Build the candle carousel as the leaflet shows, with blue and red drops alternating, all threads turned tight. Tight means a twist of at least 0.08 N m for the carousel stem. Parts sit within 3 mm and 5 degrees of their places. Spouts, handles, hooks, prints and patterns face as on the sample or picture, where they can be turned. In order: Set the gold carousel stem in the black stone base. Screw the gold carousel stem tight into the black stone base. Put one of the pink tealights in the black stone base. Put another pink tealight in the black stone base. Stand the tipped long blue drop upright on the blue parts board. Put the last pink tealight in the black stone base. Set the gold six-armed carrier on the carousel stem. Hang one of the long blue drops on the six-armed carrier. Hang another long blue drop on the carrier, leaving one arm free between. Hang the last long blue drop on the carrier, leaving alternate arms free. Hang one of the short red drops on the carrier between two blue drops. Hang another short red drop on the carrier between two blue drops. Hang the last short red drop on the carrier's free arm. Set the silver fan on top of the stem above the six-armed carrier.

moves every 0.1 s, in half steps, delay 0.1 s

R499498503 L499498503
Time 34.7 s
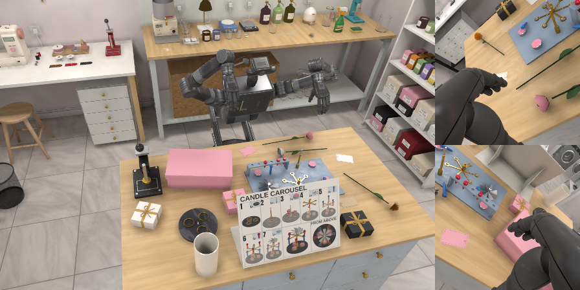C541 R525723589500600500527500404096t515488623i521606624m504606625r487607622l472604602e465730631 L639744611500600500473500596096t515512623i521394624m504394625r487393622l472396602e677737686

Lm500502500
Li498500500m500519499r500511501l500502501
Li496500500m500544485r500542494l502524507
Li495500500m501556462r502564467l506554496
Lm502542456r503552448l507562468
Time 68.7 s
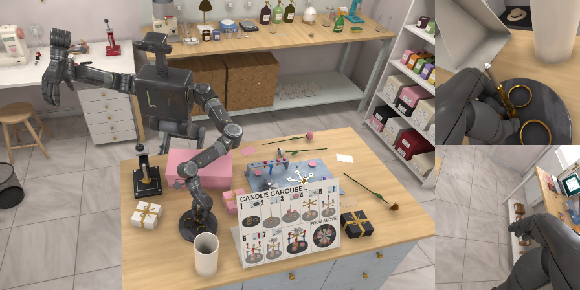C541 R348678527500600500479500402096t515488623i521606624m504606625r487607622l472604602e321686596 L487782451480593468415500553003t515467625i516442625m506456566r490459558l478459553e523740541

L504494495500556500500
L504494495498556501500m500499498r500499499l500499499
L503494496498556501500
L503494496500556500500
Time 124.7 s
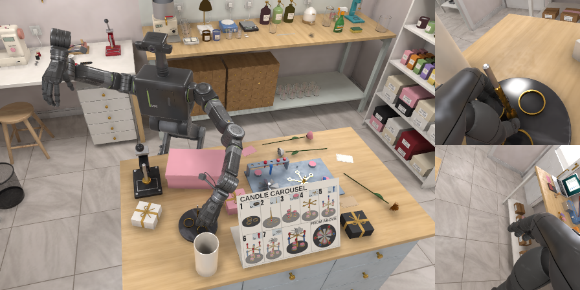C541 R348678527500600500479500402096t515488623i521606624m504606625r487607622l472604602e321686596 L487783449465593513534500594003t516467624i516442625m506456564r490459557l479459552e524741542

Lm500500499r500498499e504472500
Le503470501
Le501470497
Le499470498
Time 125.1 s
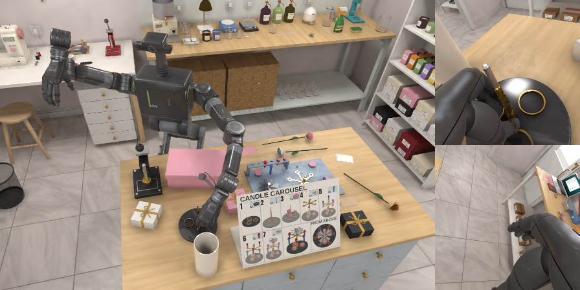C541 R348678527500600500479500402096t515488623i521606624m504606625r487607622l472604602e321686596 L487783449465593513534500594003t515467624i516442625m507455563r490457556l478458551e525736542

Le496472497
Le495472498
Le493476495
Le491474496
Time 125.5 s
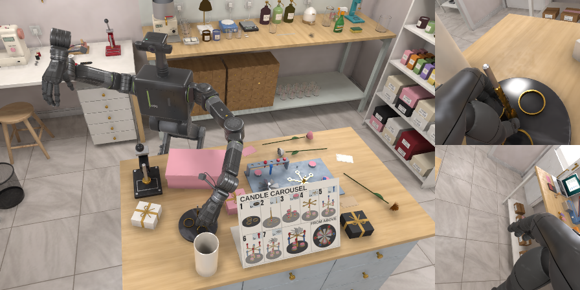C541 R348678527500600500479500402096t515488623i521606624m504606625r487607622l472604602e321686596 L487783449465593513534500594003t515467624i516442625m507455563r490457556l478458551e525730542

Le489472497
Le489474497
Le487474496
hold
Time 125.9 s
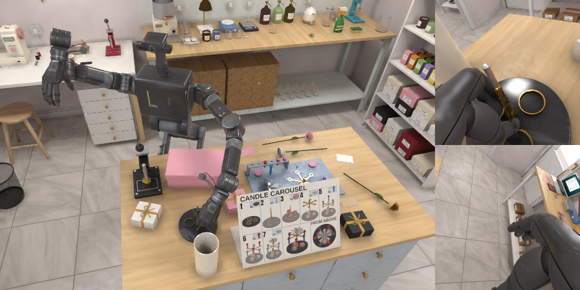C541 R348678527500600500479500402096t515488623i521606624m504606625r487607622l472604602e321686596 L487782449465593513534500594003t515467624i516442625m507455563r490457556l478458551e523724541

Le485478497
Le484480495
hold
hold
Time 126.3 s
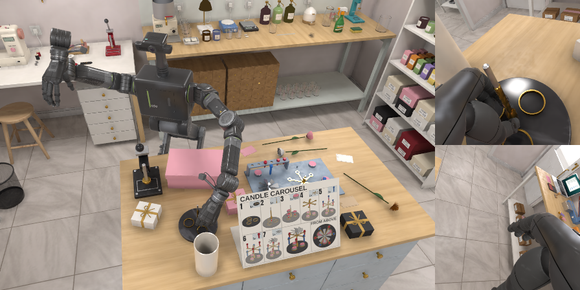C541 R348678527500600500479500402096t515488623i521606624m504606625r487607622l472604602e321686596 L487782449465593513534500594003t515467624i516442625m507455563r490457556l478458551e521720540

hold
L499496503500498500500t500491498i501508498
Lt500498499i500502499
Lt500501500i500499500
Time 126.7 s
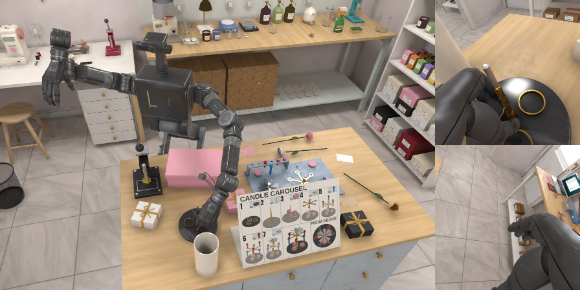C541 R348678527500600500479500402096t515488623i521606624m504606625r487607622l472604602e321686596 L487782449464593513533500594004t515468624i516442625m507455563r490457556l478458551e521719540

L501496502500496500500t500501500i500499500
L501496502501484502500t500502500i500498500
L501498506500470504500t500502500i500498500e526478516
L501498506500458504500t500503500i499496500e532470522
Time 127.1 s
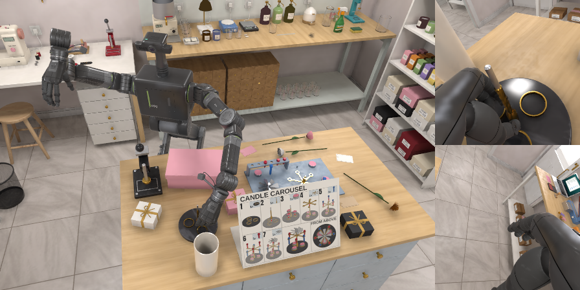C541 R348678527500600500479500402096t515488623i521606624m504606625r487607622l472604602e321686596 L487782449463592511526499597008t515470624i516440625m507455563r490457556l478458551e522718541

L501496506501452506500m500500501
L501498506501450506500t500501500i499497500m500501503r500501502l500501502e504454516
L501498506498452505500i500497500m500500504r500501504l501503503
L499500507498460505500m500502505r500503505l501502505
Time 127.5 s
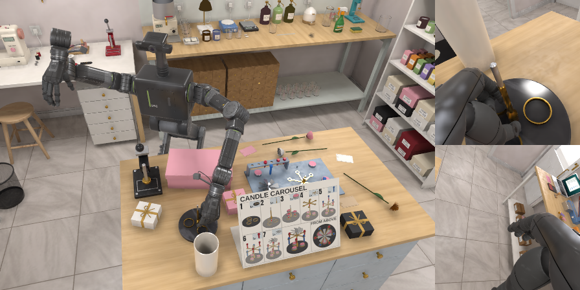C541 R348678527500600500479500402096t515488623i521606624m504606625r487607622l472604602e321686596 L487782450458591497492500600011t515472624i515436625m507456564r490458557l478459552e526710545

L499498507500464504500m500501506r500501506
L501498506500464504500m500500505l500500503
L500498504498464505500r500500502
L500498504498460505500m500500502r500500501l500500501e503502501
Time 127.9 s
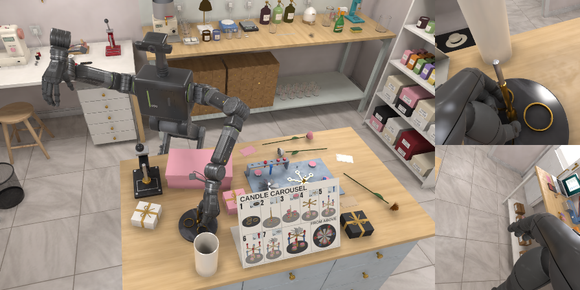C541 R348678527500600500479500402096t515488623i521606624m504606625r487607622l472604602e321686596 L487783450457589485467500594011t515472624i515434625m507457571r490459563l479461557e526706546

L498498505498456505500r500500501l500500501e507512501
L498498505496454505500m500500502l500500501e509520500
L498498505494444505500t500501500r500500501e504536491
L497498508492430506500e496548484
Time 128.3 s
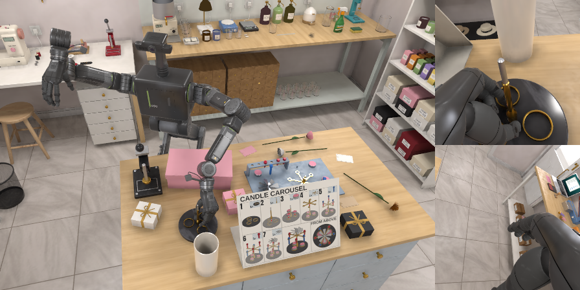C541 R348678527500600500479500402096t515488623i521606624m504606625r487607622l472604602e321686596 L487783450461587470439500579012t515472624i515434625m507457573r490459564l478461558e528707546

Re501502497 L496498509490422507500r500500501l501500501e478556475
L493498508489418506500e455554465
L492498506489418506500e429534458
L490502507490418503500m499500501
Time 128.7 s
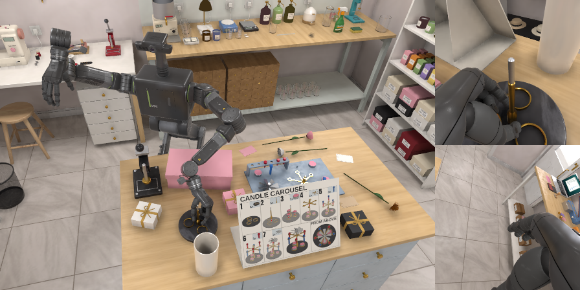C541 R348678527500600500479500402096t515488623i521606624m504606625r487607622l472604602e321686595 L487782451480583447406500535013t515473624i515434625m507457573r490459565l479461559e524718542

L489500506491428500500
L491498505493444499500m500500501
L496498505496466500500
L499498503498484501500
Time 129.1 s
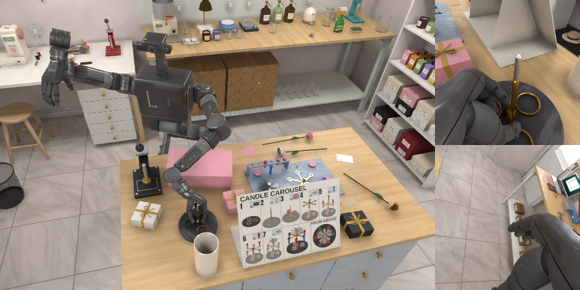C541 R347678527500600500479500402096t515488623i521606624m504606625r487607622l472604602e321686595 L486782451507579439401500490013t515473624i515434625m506457574r490459565l479461559e507723535

L501498502
hold
hold
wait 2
L503498501
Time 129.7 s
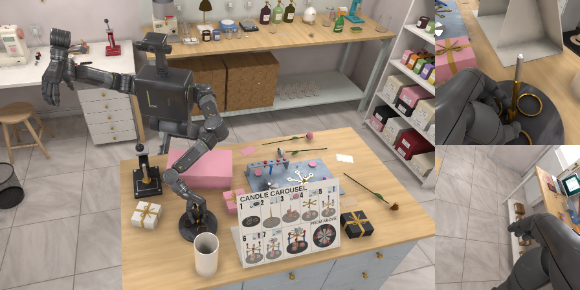C541 R348678527500600500479500402096t515488623i521606624m504606625r487607622l472604602e321686595 L486783451509579439401500486013t515473624i515434625m507457574r490459565l479461559e504724534

hold
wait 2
Lt500497500i500502500
L502498504500498500500t500496500i500504500
Lt500496500i500504500
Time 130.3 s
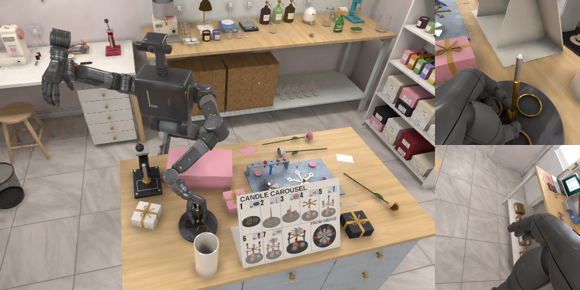C541 R348678527500600500479500402096t515488623i521606624m504606625r487607622l472604602e321686595 L486783451509579439401500486011t515472624i515435625m507457574r490459565l479461559e504724534

L504498503500500500500t500501500i500504500
L503498501500502500500i500504500
Li500504500
L503498501500508500500i501505500
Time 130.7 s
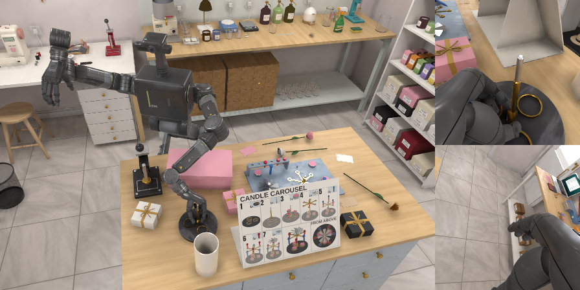C541 R348678527500600500479500402096t515488623i521606624m504606625r487607622l472604602e321686595 L486783451509579439401500486010t515473625i515440625m507457574r490459565l479461559e504724534

L504498503500516500500i501505500
L505498502500526500500t500495499i501503499e535486511
L505498502500534500500t500488497i501509496m500500498r500500499l500500499
L505498502500538500500t501480494i503516493m500500497r500500497l500500497
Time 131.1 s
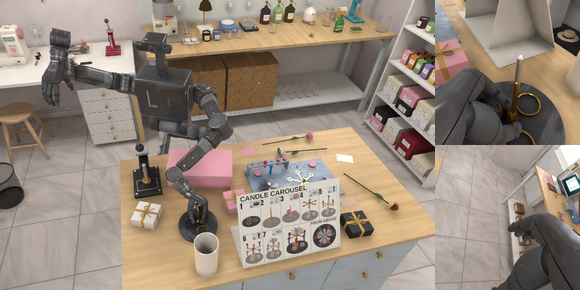C541 R348678527500600500479500402096t515488623i521606624m504606625r487607622l472604602e321686595 L487783451500579439400500500008t516473624i516442626m507457574r490459565l479461559e509722535

L504498503500538500500t502478493i504520491m500500497e559510521
L503496501498538501500t501480493m500500497r500500497
L504496500498538501500t501480493m500500497r500500497l501499498
L505496502500538500500m500500497l501499498
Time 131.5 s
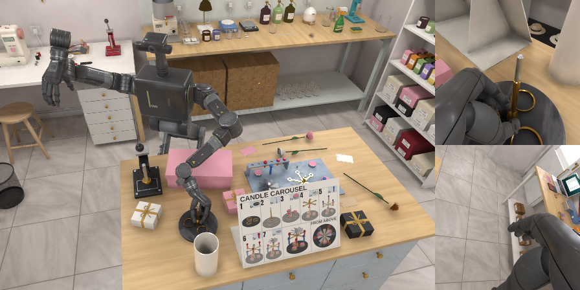C541 R348678527500600500479500402096t515488623i521606624m504606625r487607622l472604602e321686595 L487783451483579441404500527003t516468623i516444625m507456571r490459562l479461556e520722540

L504496503500538500500i504520491m500500497r500500497l501499498
L503496501500538500500m500500497l500500498
L503496501498536501500m500500497r500499497l500500498e534494523
L504496503498530501500
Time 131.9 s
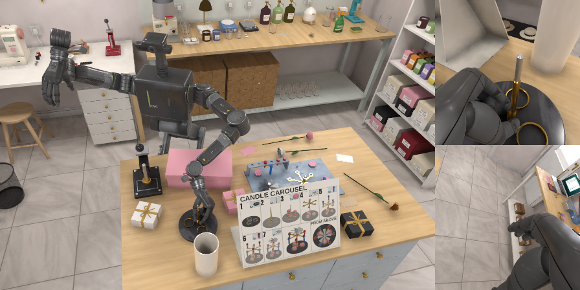C541 R348678527500600500479500402096t515488623i521606624m504606625r487607622l472604602e321686595 L487783450468579448414500552003t516468624i516444625m507456567r490459559l479460554e530723545

L504496503500522500500m500500497l500499498
L501496502500512500500r499499498
hold
Lm500499498r499499499l500499499
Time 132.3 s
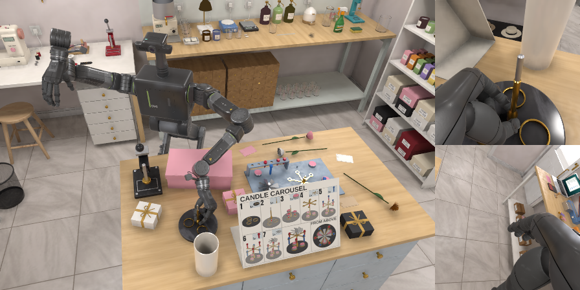C541 R348678527500600500479500402096t515488623i521606624m504606625r487607622l472604602e321686595 L487783450461579452422500563003t516468624i516444625m507456564r490458557l479459552e534722547

hold
hold
L501496502500512500500
L503496501500526500500
L503496501500534500500
